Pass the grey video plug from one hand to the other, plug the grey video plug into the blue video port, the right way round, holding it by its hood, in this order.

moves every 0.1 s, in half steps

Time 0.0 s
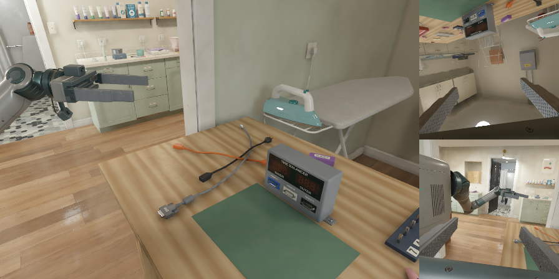C528 R520536252426507567567508574128e537595162 L461537392600507500500501600128e343578342

R500498496 L500498496
B498504501
B493515504
B486528508
L489500507 B480540511
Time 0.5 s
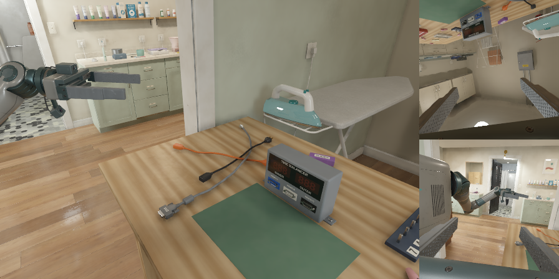C528 R514536258425507565566509575128e533594167 L452536397600507501498500600128e336578345

B476548513
R492498505 B474551514
B475549514
B479542512
B485531509
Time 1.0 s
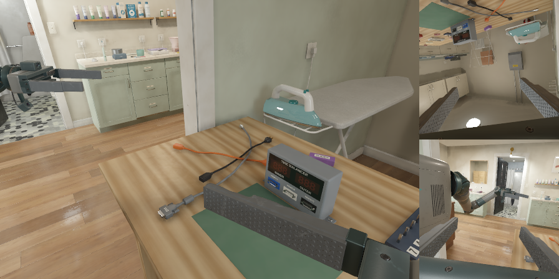C528 R488535281422507562562509578128e513595190 L419537416600507506494501600128e308578358

B491518505
hold
hold
hold
hold
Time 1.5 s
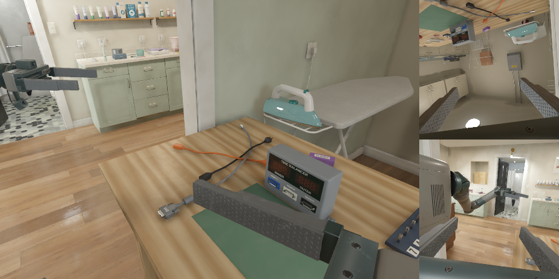C528 R487536282421507561562509578128e509595193 L417536417600507507493500600128e302578360

hold
hold
hold
hold
R499504508496506500460 L509502493508502503460
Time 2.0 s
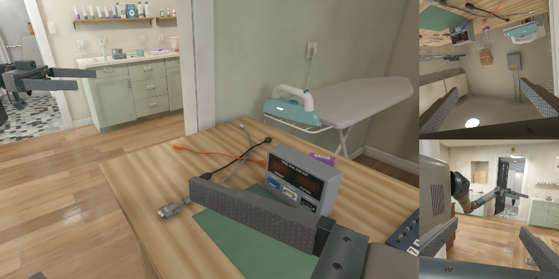C528 R486536282421507561562509578128e509595194 L416537418600507507493501600128e302578360

R496508524490514499460 L519506490516506505460
R496516543482524498460 L535512485529510507460
R497520556476532498476 L546516480539514511472
R498524562472536499500 L554520477545516512500
R498524566472538499500 L556520475547516514500
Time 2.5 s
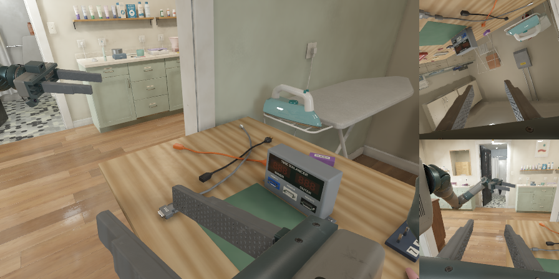C528 R485540292433518572574518564064e511593192 L425540415599512501502478598064e305578364

R498526566472540497500 L556522475547518514500
R498526564472540497500 L556522475547518512500
R498526564472540497500 L556522475547520512500
R498526564472540499500 L558522477547520510500
R498526564472540499500 L558522477547520510500
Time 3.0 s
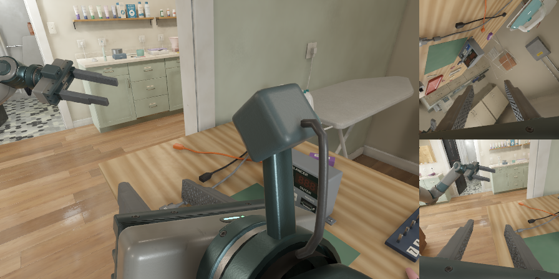C528 R485545306455535582589528537064e516587195 L436545410598521493517449584064e310575372

R498526562472540499500 L556522477547520510500
R498528562470540497500 L556520475547522510500
R494530563470540497500 L554520475545522510500
R494534565472540497500 L554520477545524508500
R490538565472540497500 L554522477545524508500
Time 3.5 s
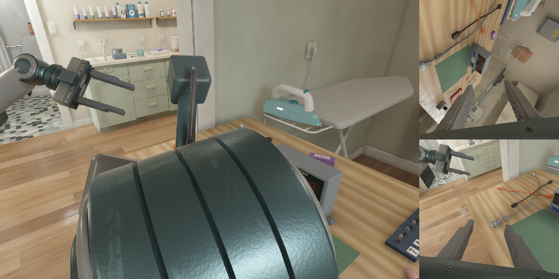C528 R484552320478552582595531506064e521581212 L448550406594530487532427560064e316569382

R486542568472538497500 L556522477545526506500
R484546570472538497500 L556522475545526506500
R478554572470538497500 L556520477545526506500
R472560573470540497500e487458622 L554520477545526506500
R467568577470540499500e500432612 L554520477545528504500
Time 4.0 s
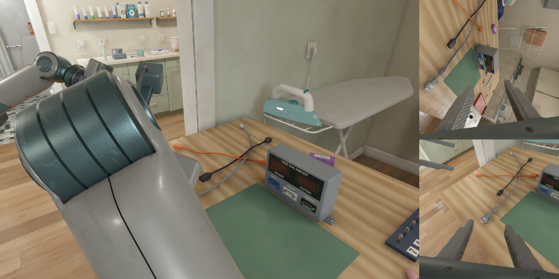C528 R480563335499569572593527475064e519576236 L459554402590539481543415528064e322560392

R461576580472540497500e507412606 L554520477543528504500
R457584580474536496500e501406606 L554522477542530502500
R453590581474534496500e492410607 L554520477542530502500
R451594579476532498500e474422609 L552522477542530502500
R449598577476530498500e456436610 L552520477542530502500
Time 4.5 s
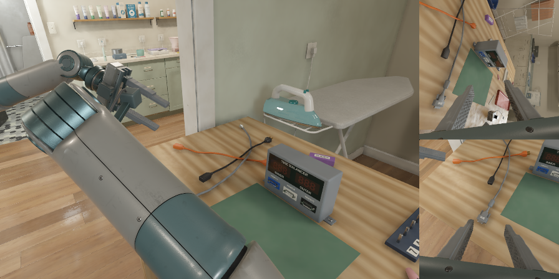C528 R471581352517581556584518448064e518559258 L471559398584548475547412493064e331550401

R448600575476530498500e442444612 L554520477540532502500
R452602573476532498500e425462609 L554520477540532500500
R464598564474534498500e423464601 L556520477540534500500
R476592550474536498500e420476590 L554518477538534501500
R491574531476532500500e434488566 L548516480534530501500
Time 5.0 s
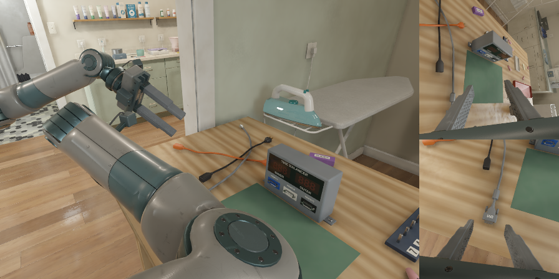C528 R464601365530589535569505428064e504550279 L481564394578556471542419459064e348554406

R503554516480526500500 L538512480528524501500
R507532505488516501500 L525506488518514500500
hold
R500504498498504500500
L500498496
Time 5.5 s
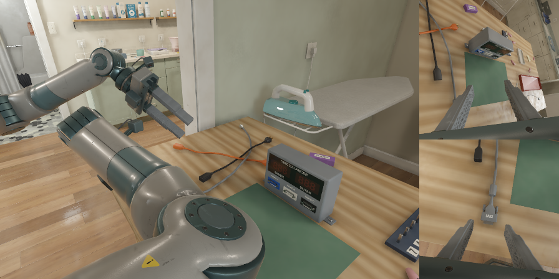C528 R465606367532591526562500421064e498550285 L486565393575559470539424448064e357557407

hold
hold
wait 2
R498496496 L499496494
R497496494 L497494494
hold
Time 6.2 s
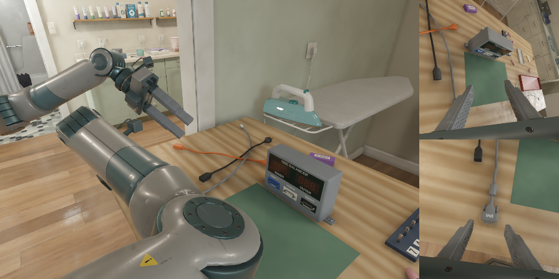C528 R465606367532591525562500421064e498550285 L486565392575559470539424448064e356557407

hold
hold
hold
R504510502
R509526507
R515546513
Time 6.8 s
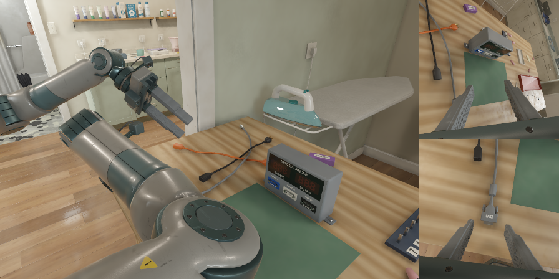C528 R465608367533591525562500421064e498551285 L485565392575559470539424448064e356557407

R520556516
R517550513
R511534509
hold
R502508500
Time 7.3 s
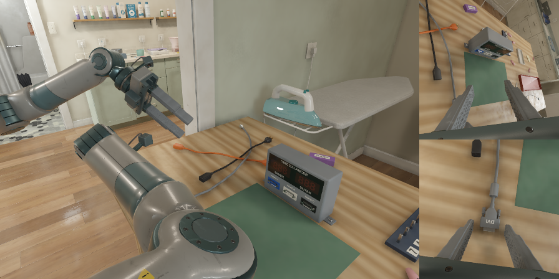C528 R468617370532591525562500421064e497555284 L485565392575559470539424448064e356557407

hold
hold
hold
R500498498500500500460
R500496496500500500460
R498496496500500500460
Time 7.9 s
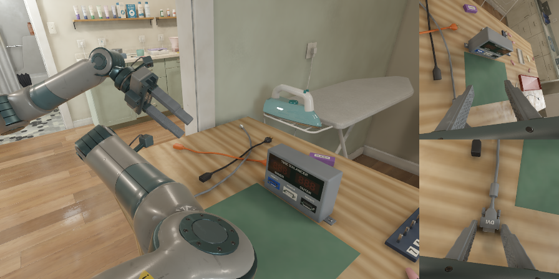C528 R468617370532591525562500421040e497555284 L485565392575559470539424448064e356557407

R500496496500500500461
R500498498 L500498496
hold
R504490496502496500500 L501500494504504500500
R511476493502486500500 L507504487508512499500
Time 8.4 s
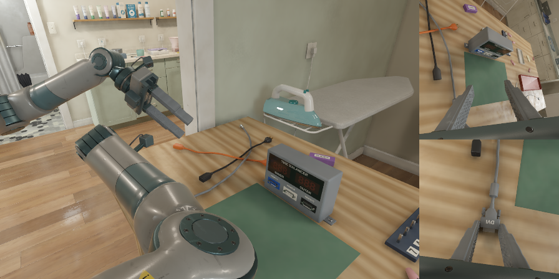C528 R468617370532591525562500422039e497555284 L486565392575559470539424448064e356557407

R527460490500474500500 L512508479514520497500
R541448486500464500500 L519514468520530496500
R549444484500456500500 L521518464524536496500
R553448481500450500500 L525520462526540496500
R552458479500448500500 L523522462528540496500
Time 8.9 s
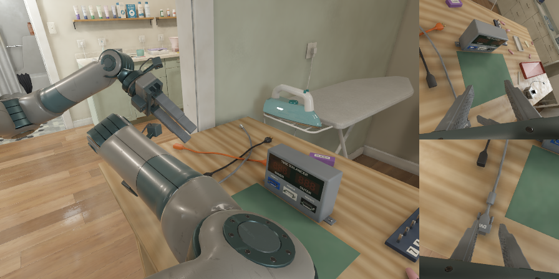C528 R476608368525591532579500439040e508548277 L489568387570561463525431432064e364560406

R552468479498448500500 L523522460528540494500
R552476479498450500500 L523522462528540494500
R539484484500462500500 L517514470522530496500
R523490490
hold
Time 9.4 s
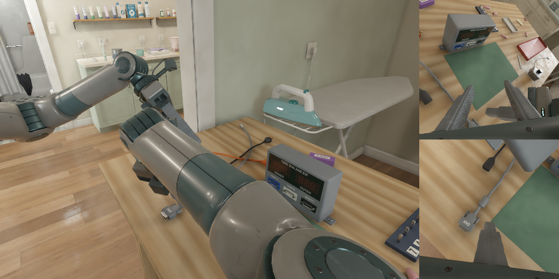C528 R485604365515591538593499464000e519544266 L493572381563565458506442419064e373562406

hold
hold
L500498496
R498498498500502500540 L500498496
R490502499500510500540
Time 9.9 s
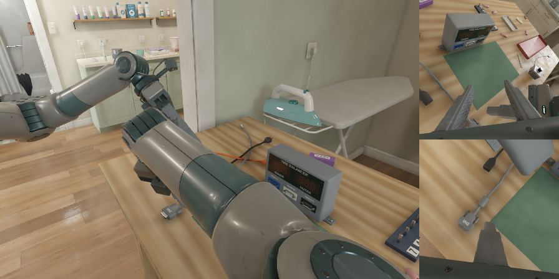C528 R485604365514591538594500466000e519544266 L493573381562566458504443418064e374562406

R476506500500518500540
R462510503502530500536
R452514504502540500500
R446516505502546500500
R444518505500548500500
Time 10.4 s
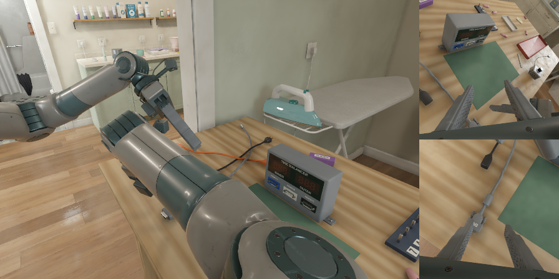C528 R479606365520591536587500451064e513547272 L493573381562566458504443418064e374562406

R442520505500548500500
R448526505500546500500
R467538509500536498500
R485550511500524498500
R499544510
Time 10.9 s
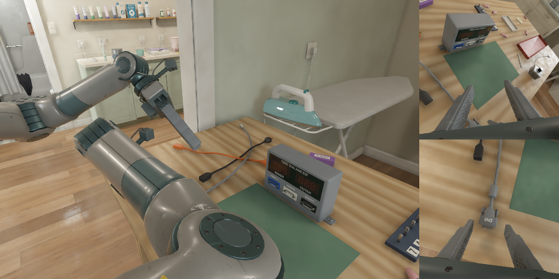C528 R470613368531591527567500426064e501553282 L493573381562566458505443418064e374562406

R505530508502506500500
R504514504
hold
hold
hold
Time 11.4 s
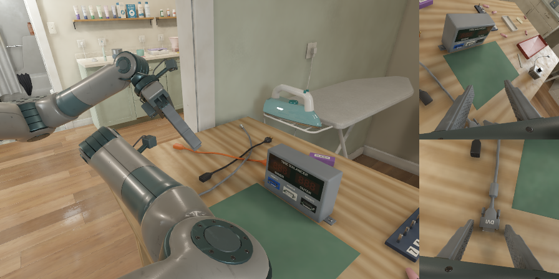C528 R471617369531591527565500424064e499555282 L493573381562566458504443418064e374562406

R498498498500500500460
R498498498500500500460
R498498498500500500460
R500498496500500500490
R502496496500498500490
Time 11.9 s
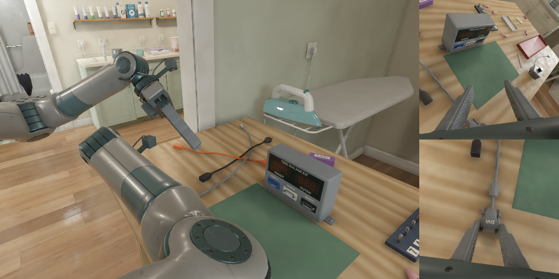C528 R470617369531591527565500424039e499555282 L493573381562566458505443418064e374562406

R509482493500490500490
R519468492500480500500
R533450487500468500500
R543444484500460500500
R549446482500454500500
